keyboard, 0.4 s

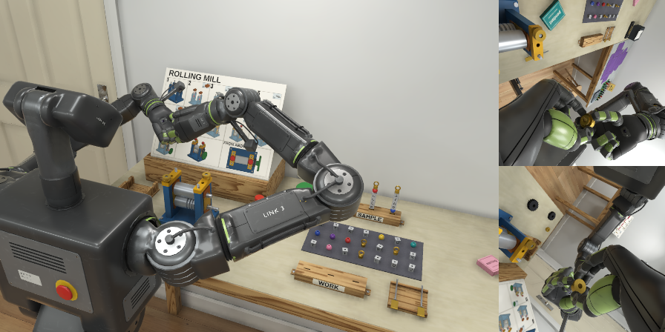R -157 488 1013, -36 37 86, -82 32 -48, 17, tips 15 32 124, 24 63 125, 6 63 125, -10 40 59, -21 40 54. L -166 495 1026, 37 -37 -85, -45 -87 19, 10, tips 15 -30 124, 15 -64 125, 6 -45 63, -10 -43 56, -22 -42 51. Base. Camera 821, 1 51 86, 100 -2 0

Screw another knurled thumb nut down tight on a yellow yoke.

R> x15 ring 0 1 -2 little -1 1 -3 L> f1 w1 z7 thumb -1 12 1 index -1 -12 2
